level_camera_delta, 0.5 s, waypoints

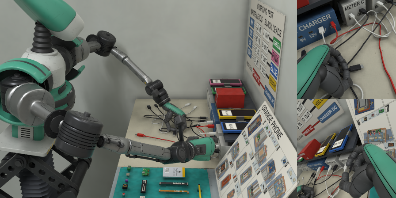R 172 599 1145, 3 29 96, 100 3 -4, 6, tips 17 31 106, 18 62 108, 6 43 74, -10 40 66, -21 39 60. L 105 719 1426, -6 93 -37, -99 0 15, 0, tips 18 -38 105, 20 -51 107, 7 -44 65, -10 -40 59, -21 -40 53. Base. Camera 714, -1 36 93, 100 2 0

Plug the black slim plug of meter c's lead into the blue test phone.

R501500500500500500501i500500500m500500501r500499500l500500500 L500500500500500500500t501484491i503514490m500499499r499497498l500499499 B500500500
